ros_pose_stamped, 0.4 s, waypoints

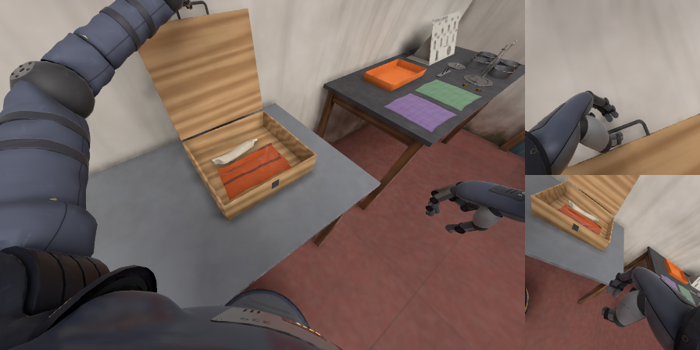R 398 -319 1054, 0 0 -100, 82 57 0, 26, tips 15 26 125, 24 67 125, 6 68 125, -10 40 66, -21 39 59. L 821 450 1321, 77 18 -61, -45 -53 -72, 27, tips 15 -26 124, 23 -68 125, 7 -67 125, -10 -40 66, -21 -39 59. Base. Head 15 52. Camera 123 19 1438, 60 16 -79, 26 -97 0
right_pose: {position: {x: 0.3979, y: -0.3190, z: 1.0544}, orientation: {x: -0.463, y: -0.886, z: 0.000, w: 0.001}}
right_gripper: {position: 0.0263}
right_thumb: {thumb_x: 0.0151, thumb_y: 0.0261, thumb_z: 0.1246}
right_index: {index_x: 0.0238, index_y: 0.0671, index_z: 0.1255}
right_middle: {middle_x: 0.0060, middle_y: 0.0678, middle_z: 0.1251}
right_ring: {ring_x: -0.0101, ring_y: 0.0399, ring_z: 0.0665}
right_little: {little_x: -0.0211, little_y: 0.0391, little_z: 0.0593}
left_pose: {position: {x: 0.8213, y: 0.4496, z: 1.3210}, orientation: {x: -0.805, y: 0.398, z: -0.340, w: 0.280}}
left_gripper: {position: 0.0265}
left_thumb: {thumb_x: 0.0152, thumb_y: -0.0260, thumb_z: 0.1242}
left_index: {index_x: 0.0233, index_y: -0.0676, index_z: 0.1254}
left_middle: {middle_x: 0.0065, middle_y: -0.0675, middle_z: 0.1250}
left_ring: {ring_x: -0.0102, ring_y: -0.0404, ring_z: 0.0657}
left_little: {little_x: -0.0213, little_y: -0.0386, little_z: 0.0592}
base: {forward: 0.0000, left: 0.0000, turn_left: 0.000}
head: {pan: 0.260, tilt: 0.907}

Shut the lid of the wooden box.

right_pose: {position: {x: 0.3979, y: -0.3191, z: 1.0545}, orientation: {x: -0.463, y: -0.886, z: 0.000, w: 0.001}}
right_gripper: {position: 0.0266}
right_thumb: {thumb_x: 0.0155, thumb_y: 0.0261, thumb_z: 0.1242}
right_middle: {middle_x: 0.0060, middle_y: 0.0674, middle_z: 0.1259}
right_little: {little_x: -0.0216, little_y: 0.0388, little_z: 0.0595}
left_pose: {position: {x: 0.8513, y: 0.4565, z: 1.2966}, orientation: {x: -0.805, y: 0.398, z: -0.340, w: 0.280}}
left_gripper: {position: 0.0276}
left_thumb: {thumb_x: 0.0152, thumb_y: -0.0263, thumb_z: 0.1239}
left_middle: {middle_x: 0.0059, middle_y: -0.0680, middle_z: 0.1249}
left_ring: {ring_x: -0.0102, ring_y: -0.0405, ring_z: 0.0659}
left_little: {little_x: -0.0210, little_y: -0.0386, little_z: 0.0591}
head: {pan: 0.259, tilt: 0.905}
